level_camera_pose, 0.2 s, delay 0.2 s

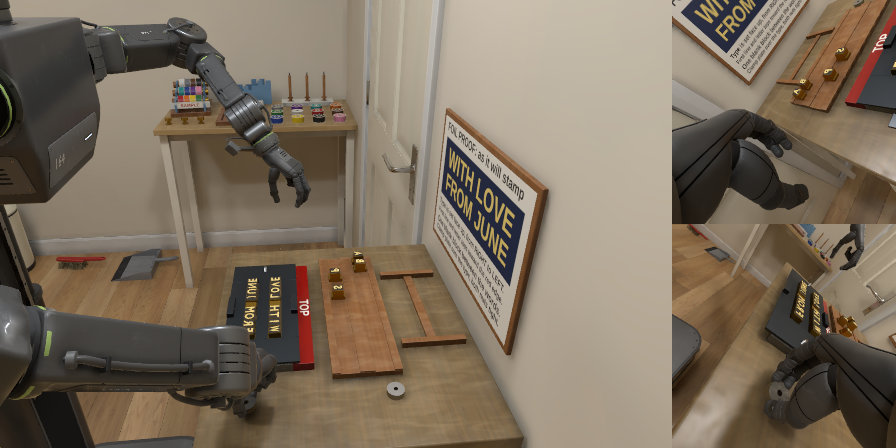R -130 539 480, 0 100 4, 8 -4 100, 19, tips 13 22 104, 20 52 105, 5 54 105, -8 33 53, -18 33 48. L -108 451 964, 0 100 0, -94 0 34, 40, tips 13 -13 105, 20 -66 106, 5 -66 105, -9 -33 55, -18 -32 50. Base. Camera 555, 0 47 88, 100 0 0
R468635370500600504508496600019t500500500i500500500m500500500r500500500l500500500 L473613491500600500406500534040t500500500i500500500m500500500r500500500l500500500 B500500500

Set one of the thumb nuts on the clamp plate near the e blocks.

R467624378500600504510496599004t501513497i499495499m500493498r500500497l500500498
